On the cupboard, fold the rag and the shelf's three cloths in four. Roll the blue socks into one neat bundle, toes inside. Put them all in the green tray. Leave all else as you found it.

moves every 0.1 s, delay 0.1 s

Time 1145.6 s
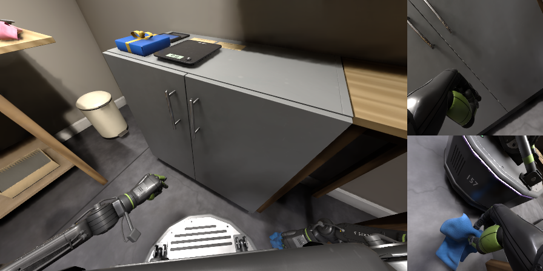C548 R600707259512599504404512474000t515537623i516556624m507545563r490543556l478542551e630586245 L462647304531587539446550433000t521456580i518453624m506457574r490460566l478462560e380599220

R500498500499502500500
R500498500498503499500
R500497500498505499500
R500496500497507499500
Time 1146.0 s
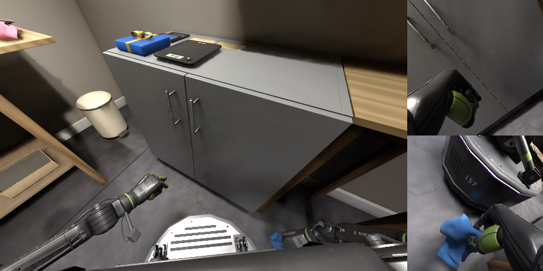C548 R599706259513599501403512477000t515537623i516556624m507545563r490543556l478542551e630586245 L462647304531587539446550433000t521456580i518453624m506457574r490460566l478462560e380599220

R500495500496508498500
R500495500496509498500
R501494500496511498500
R501494500495512497500
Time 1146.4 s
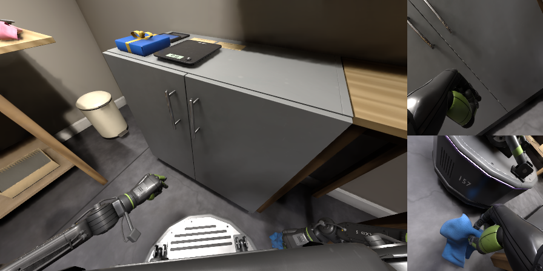C548 R600705259514599495402513488000t515537623i516556624m507545563r490543556l478542551e631585245 L462647304531587539446550433000t521456580i518453624m506457574r490460566l478462560e380599220

R500493500495513497500
R500492500494514498500
R501492499494514498500
R501493500494514498500
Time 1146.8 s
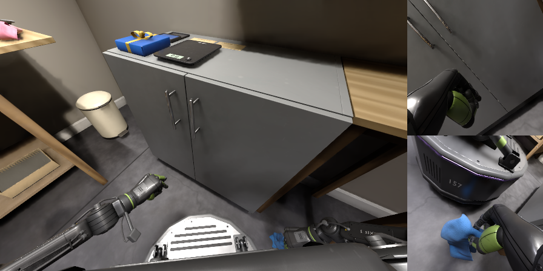C548 R600701258515597482402517509000t515537623i516556624m507545563r490543556l478542551e632582246 L462647304531587539446550433000t521456580i518453624m506457574r490460566l478462560e380599220

R501492500494515497500
R501491500494516497500
R501491500494516498500
R501492499494516498500
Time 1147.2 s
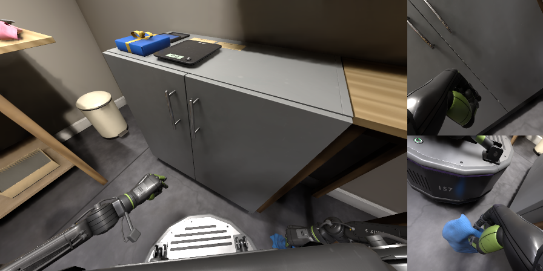C548 R600698257513595470407522530000t515537623i516556624m507545563r490543556l478542551e633578246 L462647304531587539446550433000t521456580i518453624m506457574r490460566l478462560e380599220

R501492499494516498500
R500491500495516498500
R501490500495515498500
R501491499495515498500
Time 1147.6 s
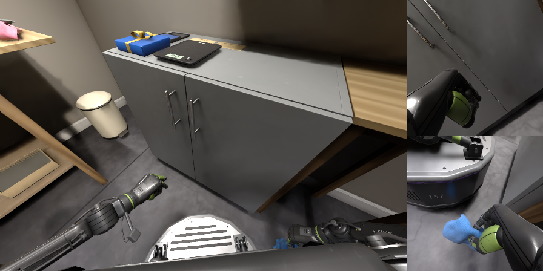C548 R601694257507592460418528550000t514537623i516556624m507545563r490543556l478542551e634575246 L462647304531587539446550433000t521456580i518453624m506457574r490460566l478462560e380599220

R501491499496515498500
R500491499497514499500
R500492499497513499500
R500492499498512499500
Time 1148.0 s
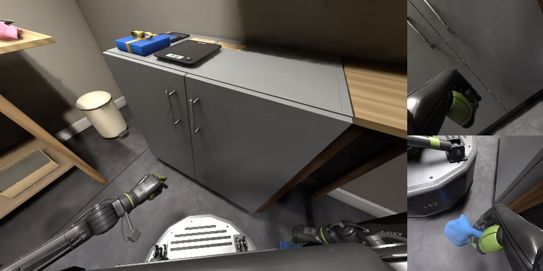C548 R601691256499589454431532565000t514537623i516556624m507545563r490543556l478542551e634570246 L462647304531587539446550433000t521456580i518453624m506457574r490460566l478462560e380599220

R500491499499511500500
R499491499500510500500
R498491500501510500500
R499492500502509499500
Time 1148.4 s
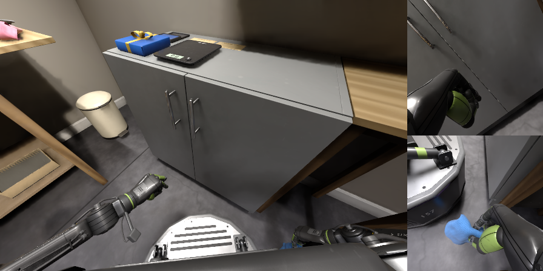C548 R600687255492589454443533575000t514537623i516556624m507545563r490543556l478542551e635566246 L462647304531587539446550433000t521456580i518453624m506457574r490460566l478462560e380599220

R499494500502508499500
R499494500502507499500
R500494500502506499500
R500494500503506499500
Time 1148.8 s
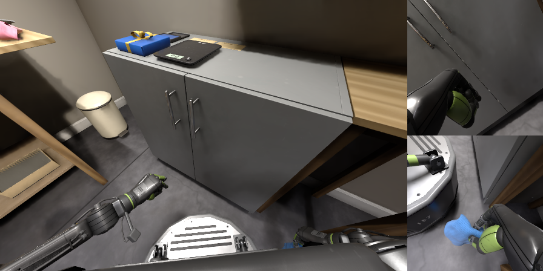C548 R600684255488590458452532582000t514537623i516556624m507545562r490543556l478542551e635562246 L462647304531587539446550433000t521456580i518453624m506457574r490460566l478462560e380599220

R499494500503506499500
R500494499503507499500
R500492499504508498500
R500489498505510497500
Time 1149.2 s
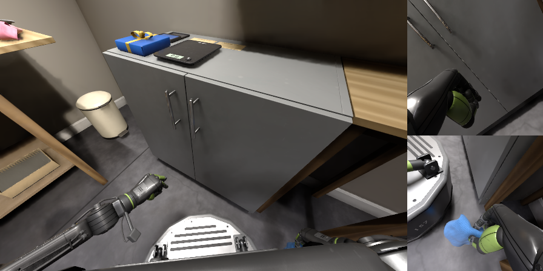C548 R600682254485592463461529587000t514537623i516556624m507545563r490543556l478542551e635559247 L462647304531587539446550433000t521456580i518453624m506457574r490460566l478462560e380599220

R500488498506511497500
R500489497507512496500
R499489497507511496500
R498488496507511497500
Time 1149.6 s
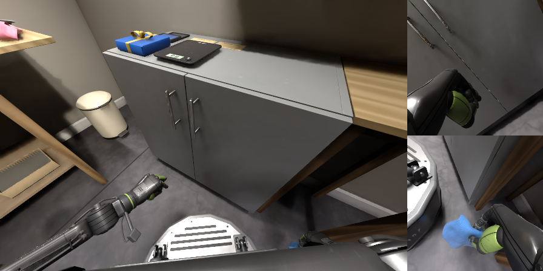C548 R599677253484595475478521595000t514537623i516556624m507545562r490543556l478542551e635555247 L462647304531587539446550433000t521456580i518453624m506457574r490460566l478462560e380599220

R498489496507510497500
R499490497506509496500
R499490497506509497500
R499490497506509497500
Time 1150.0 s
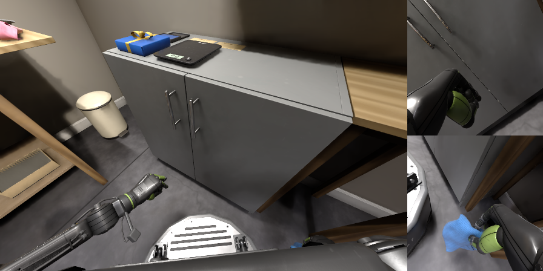C548 R599673252486598486491513599000t514538623i516556624m507545562r490543556l478542551e635554247 L462647304531587539446550433000t521456580i518453624m506457574r490460566l478462560e380599220

R498492498506508497500
R498493498505506498500
R498493498504505498500
R499494499503505498500
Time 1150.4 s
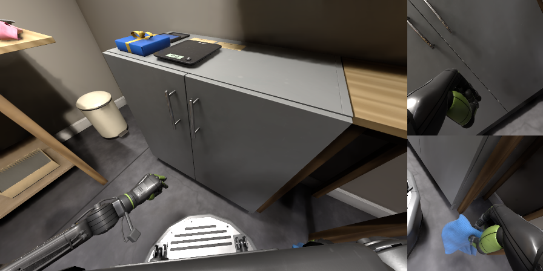C548 R599669251489599497504504600000t514538623i516556624m507545562r490543556l478542551e635556246 L462647304531587539446550433000t521456580i518453624m506457574r490460566l478462560e380599220

R499496499503504498500
hold
R499498500
hold
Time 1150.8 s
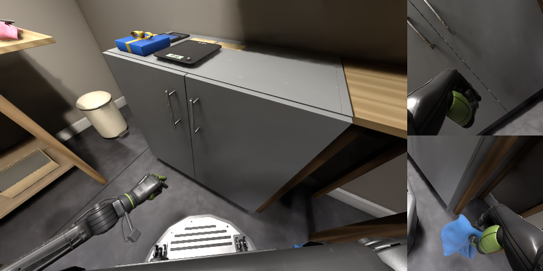C548 R598668251491600501509500600000t514538623i516556624m507545563r490543556l478542551e636557246 L462647304531587539446550433000t521456580i518453624m506457574r490460566l478462560e380599220

hold
hold
hold
hold
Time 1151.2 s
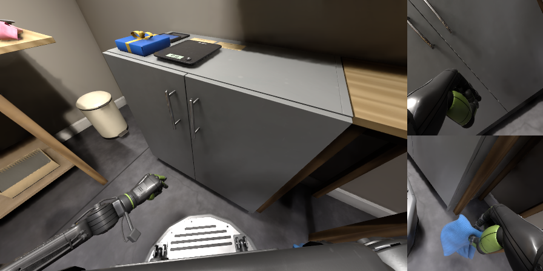C548 R598668251491600501509500600000t514538623i516556624m507545562r490543556l478542551e636557246 L462647304531587539446550433000t521456580i518453624m506457574r490460566l478462560e380599220

hold
R500496500e500498499 L500497500e500497499
R500493500e500494499 L500493500e500493499
R500490501e500491500 L500490501e500490500
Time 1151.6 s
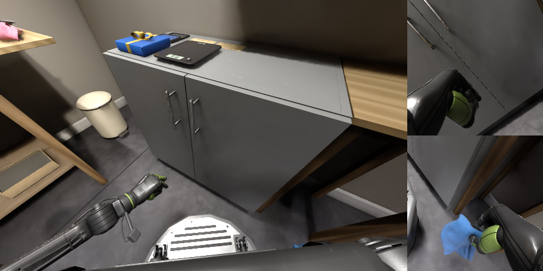C548 R595662251491600501509500600000t514538623i516556624m507545562r490543556l478542551e632552246 L459641304531587539446550433000t521456580i518453624m506457574r490460566l478462560e377593220

R500487501e500488500 L500488501e500487500
R500483500e500485500 L499485501e500484499
R499480500e500482500 L499481501e500481499
R499478500e500480500 L500478500e500479499
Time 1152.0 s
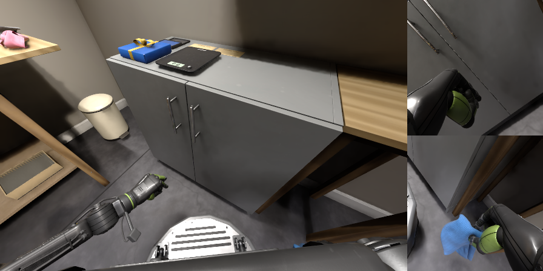C547 R594660252491600501509500600000t514538623i516556624m507545563r490543556l478542551e632551248 L458639306531587539445550433000t521456580i518453624m506457574r490460566l478462560e376592223

R500475501e500477500 L500475500e499477500
R500474501e500476501 L500475500e498477500
R500476501e500478501 L500477501e499479500
R500479500e500481500 L500479501e500480500
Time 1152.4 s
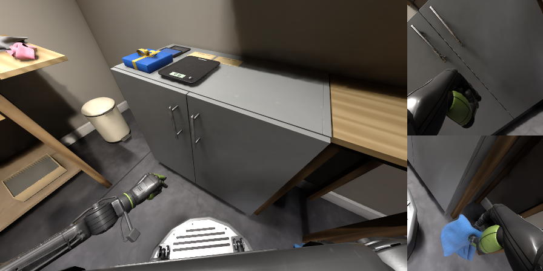C547 R598661249491600501509500600000t514538623i516556624m507545562r490543556l478542551e635550245 L462640303531587539445550433000t521456580i518453624m506457574r490460566l478462560e379592220

R499480500e500482499 L500480501e500480499
R499480500e500481499 L500480500e500480499
R500479501e500480500 L500480500e500480499
R500478500e500480500 L500479501e500479499
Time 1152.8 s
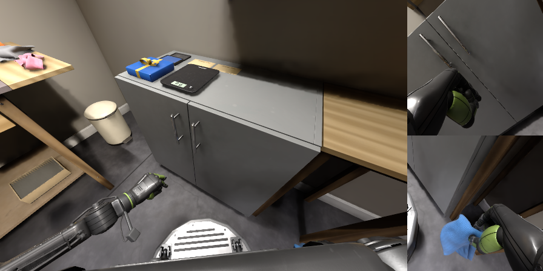C548 R598655250491600501509500600000t514538623i516556624m507545562r490543556l478542551e635545245 L462633303531587539445550433000t521456580i518453624m506457574r490460566l478462560e379587220

R500478500e500479500 L499478501e500479499
R499479501e500481500 L499480501e500480499
R499480501e500482499 L500481500e500480500
R500479500e500480499 L500480500e500480500
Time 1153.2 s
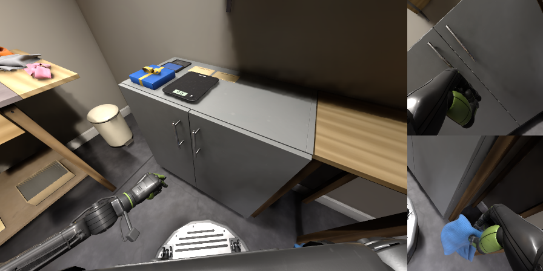C548 R597667256491600501507500600000t514538623i516556624m507545562r490543556l478542551e634556252 L460646306531587540447550432000t521456580i518453624m506457574r490460566l478462560e379598221

R500481500e500482500 L500481500e500481499
R500481501e500483500 L500482501e501481499
R500479501e500480499 L500480501e501480499
R500476501e500478500 L499477501e500478500
